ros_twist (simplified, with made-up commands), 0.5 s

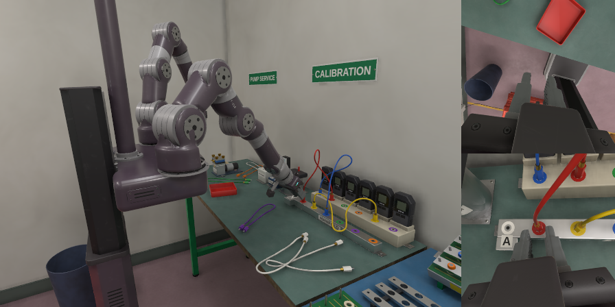R 589 2 71, 65 13 -75, 17 -99 -2, 23. L 295 397 303, 0 0 -100, 10 -99 0, 23. Base. Camera -95 -831 533, 40 88 -25, 91 -42 -5

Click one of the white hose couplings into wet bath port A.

right_twist: {linear: {x: -0.119, y: -0.017, z: 0.199}, angular: {x: 0.00, y: 0.00, z: 0.00}}
right_gripper: {position: 0.023}
left_twist: {linear: {x: 0.000, y: 0.000, z: 0.000}, angular: {x: 0.00, y: 0.00, z: 0.00}}
left_gripper: {position: 0.023}
cmd_vel: {linear: {x: 0.000, y: 0.000}, angular: {z: 0.000}}
